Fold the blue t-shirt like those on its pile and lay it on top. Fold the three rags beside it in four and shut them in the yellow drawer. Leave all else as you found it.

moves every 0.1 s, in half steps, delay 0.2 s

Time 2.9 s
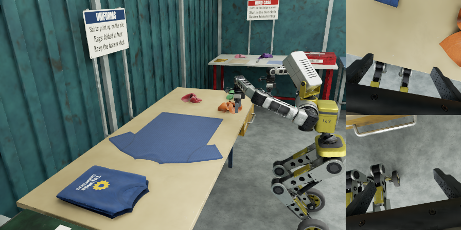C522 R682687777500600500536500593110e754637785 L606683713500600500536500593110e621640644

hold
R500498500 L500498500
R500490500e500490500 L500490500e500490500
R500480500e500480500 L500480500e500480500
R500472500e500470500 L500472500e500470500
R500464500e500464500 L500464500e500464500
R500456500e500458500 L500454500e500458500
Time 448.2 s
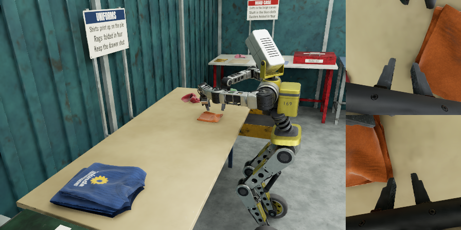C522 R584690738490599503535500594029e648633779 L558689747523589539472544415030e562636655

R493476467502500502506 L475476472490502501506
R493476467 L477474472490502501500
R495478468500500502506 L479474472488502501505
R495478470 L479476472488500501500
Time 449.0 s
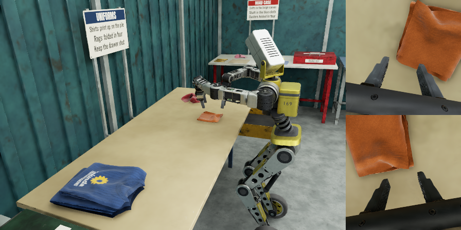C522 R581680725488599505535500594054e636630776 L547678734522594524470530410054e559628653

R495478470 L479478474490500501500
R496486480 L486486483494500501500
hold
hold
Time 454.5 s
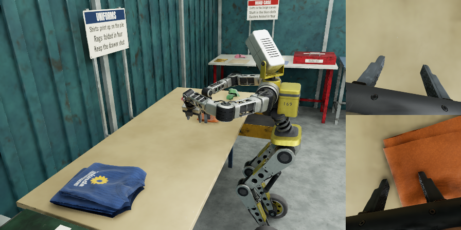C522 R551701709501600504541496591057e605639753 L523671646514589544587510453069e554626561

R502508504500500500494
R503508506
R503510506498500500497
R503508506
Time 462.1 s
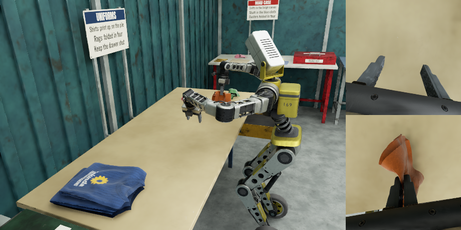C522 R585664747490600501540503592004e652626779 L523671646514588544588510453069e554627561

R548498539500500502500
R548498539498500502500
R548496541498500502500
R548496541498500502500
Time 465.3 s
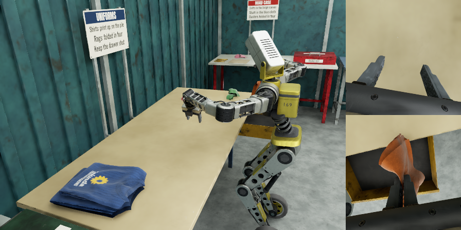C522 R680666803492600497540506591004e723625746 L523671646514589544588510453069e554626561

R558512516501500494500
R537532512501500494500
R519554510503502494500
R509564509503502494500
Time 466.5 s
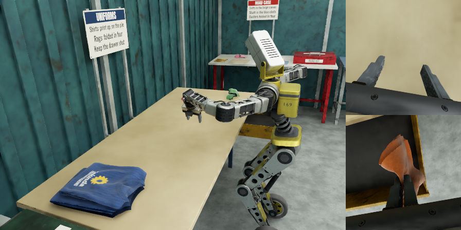C522 R694696809500600500541500591004e724629745 L523671646514589544588510453069e554626561

R500548500
R500530500
hold
R500500500
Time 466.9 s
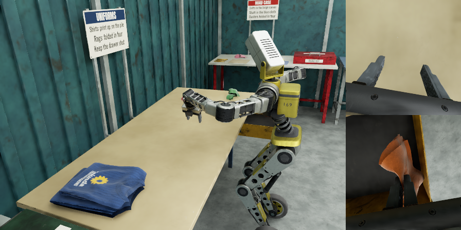C522 R694706810500600500541500591004e723631746 L523671646514589544588510453069e554627561

hold
hold
hold
hold
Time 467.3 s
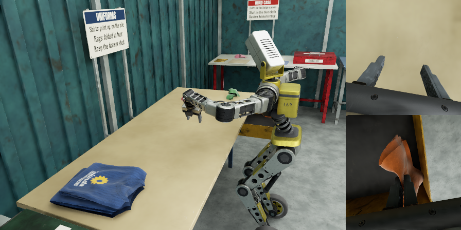C522 R694706810500600500541500591004e723631746 L523671646514589544588510453069e554627561

hold
hold
hold
hold
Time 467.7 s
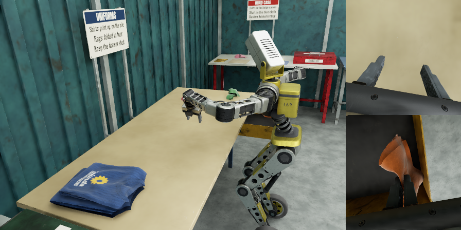C522 R694706810500600500541500591004e723631746 L523671646514589544588510453069e554627561

hold
hold
R497514494502500498500
R495526488504500498500
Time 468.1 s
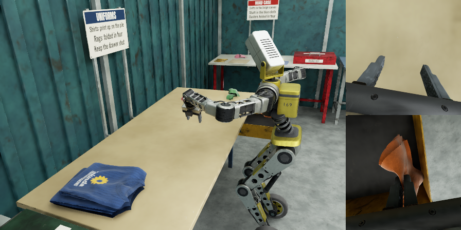C522 R694706810500600500541500591004e723631746 L523671646514589544588510453069e554627561

R492532485506500497500
R492532485506500497500
R492530485506498497500
R494530484506498497500e505508491
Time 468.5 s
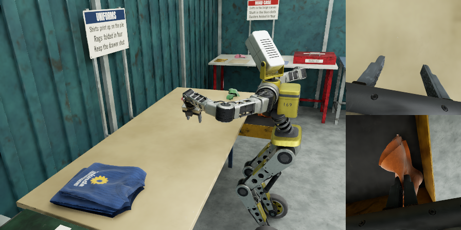C522 R693712807502600504541496591004e724632745 L523671646514589544588510453069e554627561

R492528481508500497500
R489526475510500497500
R487526473510500497500
R489526473510500497500
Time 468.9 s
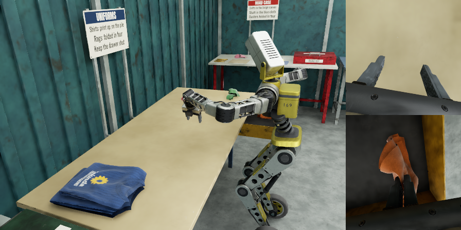C522 R691718803504599510540489591004e725633743 L523671646514589544588510453069e554627561

R489526473512500495500
R489526473512500495500
R487526475510500495500e502508496
R489524475510500495500e503512494
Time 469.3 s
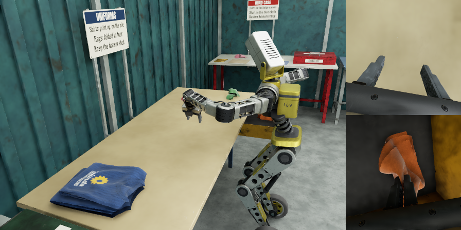C522 R688724797508598518539481590004e726632742 L523671646514589544588510453069e554627561

R489522475512500495500e503510494
R489522475512500495500e502512496
R489522475512500495500e502514496
R490520477512500495500e501522494
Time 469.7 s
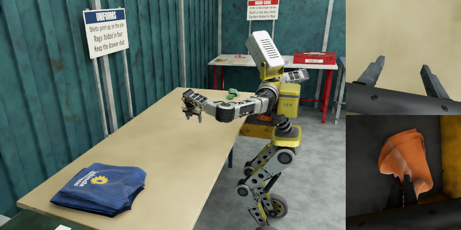C522 R686729791511596526538472588004e726635741 L523671646514589544587510453069e554626561

R490520477512500495500e501524494
R490520477512500495500e500520498
R490520477512500495500e498522498
R490518477510500497500
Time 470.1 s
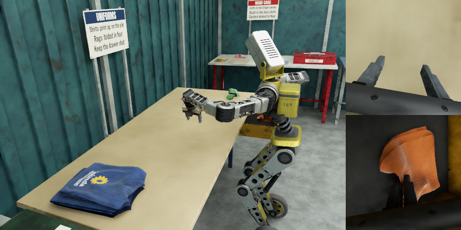C522 R684734786515593534537463585004e726640740 L523671646514589544588510453069e554627561

R494510484506500497500
hold
R500500500
hold
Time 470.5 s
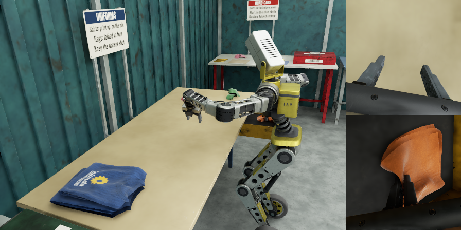C522 R682736783517591539536458583004e726643739 L523671646514589544588510453069e554626561

R500502500498500500505
R500502498494500503500
R497502494488500505509
R497500492485500508500
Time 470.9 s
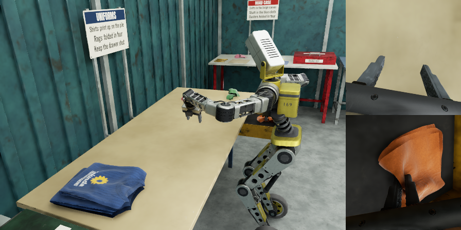C522 R682736783516591537537460584009e726642740 L523671646514589544588510453069e554626561

R495502490485502508517
R493500487483502508500
R492500483481500508517
R490500483479498510500
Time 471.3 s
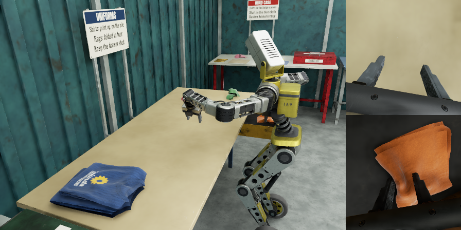C522 R681737781512596526539472588035e726639741 L523671646514589544588510453069e554626561

R492498483479500510504e497488506
R494490484481500508500e502486500
R497478490483500508500e504484496
R500466498486500505500e505478493
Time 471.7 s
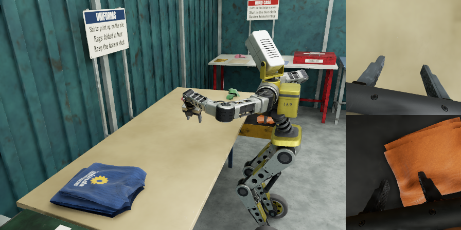C522 R679736777505599511540488591056e725636742 L523671646514589544588510453069e554627561

R500458502490500505500e507480489
R502456504490500503500e509482487
R505454508490500503505e509486487
R510456517492500503500
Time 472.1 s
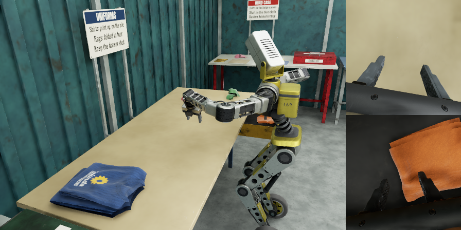C522 R679727777501600502540498591056e727632740 L523671646514589544588509453069e554627561

R517460526496500502508
R521462530496500502500
R521460532496500502505
R519460532496500502500
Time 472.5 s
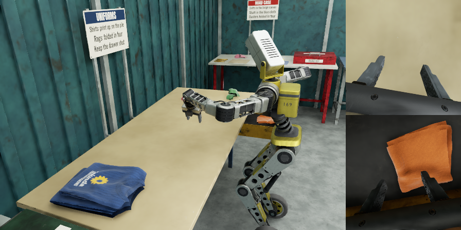C522 R683718782499600498540503591066e728629738 L523671646514589544587510453069e554626561

R519460532496500500504
R521462532496500500500e500500500
R519464530496500502500
R512476519
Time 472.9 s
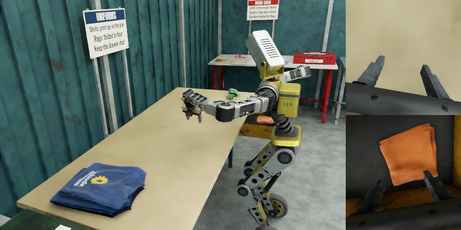C522 R687709789498600495540506591075e728627738 L523671646514589544588510453069e554626561

hold
hold
hold
hold
R491478513496500504503
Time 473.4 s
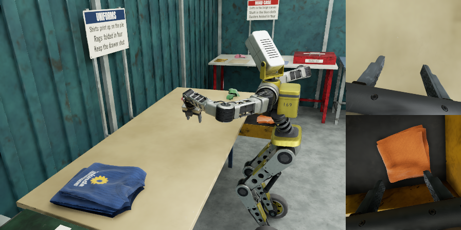C522 R689706791497600494540507591075e728627738 L523671646514589544588510453069e554627561

R480454524493500509500
R477442526491500511500
R477442526491500511500
R477442526491500511500
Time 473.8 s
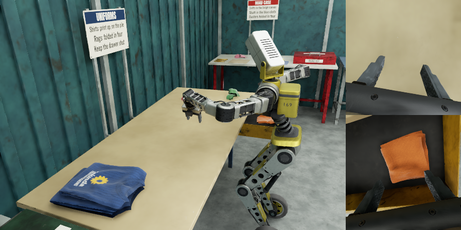C522 R685698795491599490540513591078e726627741 L523671646514589544588510453069e554627561

R475446527493498511504
R459460530497498508500
R441472532498500504500e470506543
R431480533e463510550
